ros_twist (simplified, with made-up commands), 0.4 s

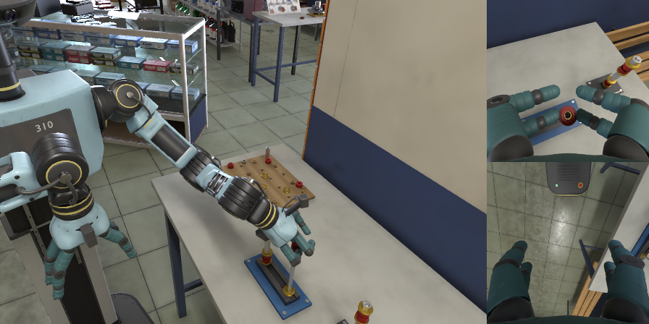R 412 -8 292, 0 0 -100, 0 100 0, 112, tips 19 -66 131, 19 66 131, -19 66 131, -19 -66 131. L 589 396 202, 41 60 -69, 83 -56 0, 18, tips 19 17 109, 19 -17 109, -19 -17 109, -19 18 109. Base. Camera 883 -94 802, -60 57 -57, 67 74 3

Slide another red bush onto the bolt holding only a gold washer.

right_twist: {linear: {x: 0.000, y: 0.000, z: 0.000}, angular: {x: 0.00, y: 0.00, z: 0.00}}
right_gripper: {position: 0.112}
right_thumb: {thumb_x: 0.000, thumb_y: 0.000, thumb_z: 0.000}
right_index: {index_x: 0.000, index_y: 0.000, index_z: 0.000}
right_middle: {middle_x: 0.000, middle_y: 0.000, middle_z: 0.000}
right_ring: {ring_x: 0.000, ring_y: 0.000, ring_z: 0.000}
left_twist: {linear: {x: 0.002, y: 0.000, z: -0.022}, angular: {x: 0.00, y: 0.00, z: 0.00}}
left_gripper: {position: 0.018}
left_thumb: {thumb_x: 0.000, thumb_y: 0.000, thumb_z: 0.000}
left_index: {index_x: 0.000, index_y: 0.000, index_z: 0.000}
left_middle: {middle_x: 0.000, middle_y: 0.000, middle_z: 0.000}
left_ring: {ring_x: 0.000, ring_y: -0.003, ring_z: -0.001}
cmd_vel: {linear: {x: 0.000, y: 0.000}, angular: {z: 0.000}}
